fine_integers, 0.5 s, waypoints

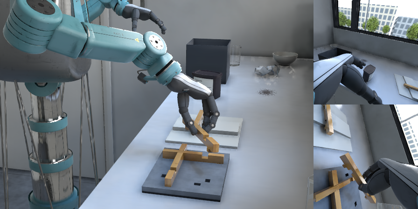R 420 -427 101, 9 -39 -92, 99 17 3, 11, tips 15 33 125, 22 59 126, 4 60 125. L 354 236 243, 23 -74 -63, -96 -29 -1, 96, tips 15 12 123, 21 -106 124, 4 -106 125. Base. Camera 221 -1400 472, 9 95 -30, 100 -10 0
41956,-42734,10111,18035,21282,-3478,1114,1486,3321,12457,2159,5865,12581,432,6005,12544,35438,23567,24324,19715,-14712,9460,9600,1515,1193,12311,2122,-10562,12425,406,-10616,12531,0,0,0

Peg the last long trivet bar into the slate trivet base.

42068,-47094,9058,22583,17135,-4530,0,1508,3685,12395,2133,5560,12494,433,5894,12508,35440,23572,24316,19715,-14709,9461,9600,1513,1192,12311,2123,-10561,12426,406,-10614,12531,-25,-19,-1
